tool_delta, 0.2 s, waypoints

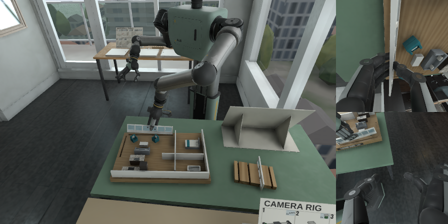R -294 649 1284, -16 70 -69, -98 0 22, 56, tips 0 -37 145, 23 98 133, 0 36 147, -23 100 132. L -123 783 909, -31 94 -14, -5 -17 -98, 0, tips 0 8 144, 23 -5 146, 0 -5 146, -23 -6 146. Base. Camera 868, -2 59 81, 100 3 0

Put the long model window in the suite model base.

R501499500500500500501t500499500i500504496m500501500r500505496 L503499506503498500500t500483491i500510495m500510495r500510495 B500500500
